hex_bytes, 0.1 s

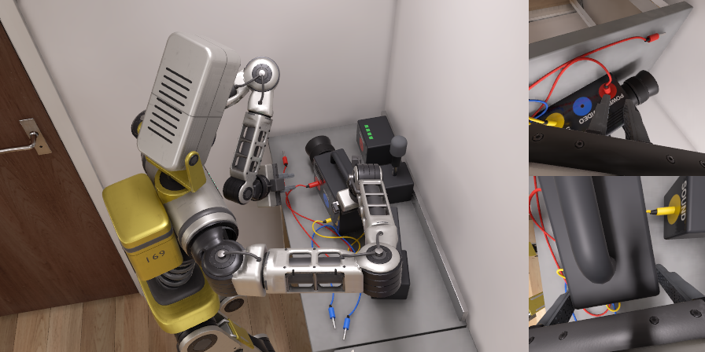R 144 1242 898, -7 97 24, 95 0 31, 108. L -26 1226 998, 60 57 56, -6 -67 74, 22. Base. Camera 2186, -6 77 64, 100 8 0

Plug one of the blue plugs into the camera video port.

800800800800800800000800800800800800800CDE800800800
